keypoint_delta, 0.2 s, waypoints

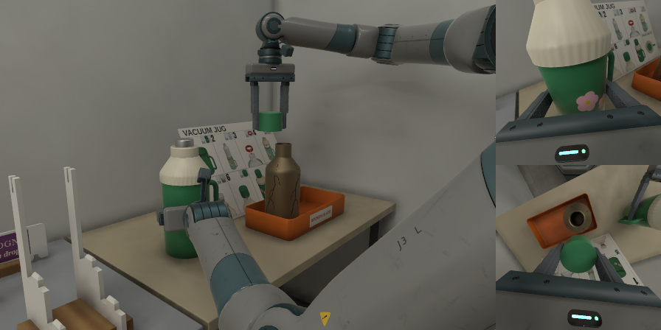R 61 105 1038, 0 100 0, -95 0 -32, 70. L -150 296 851, -32 24 92, 95 0 32, 109. Camera 387, 0 21 98, 100 0 0

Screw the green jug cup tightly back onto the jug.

R453476450474499524524499476 L500500500491500496509501503
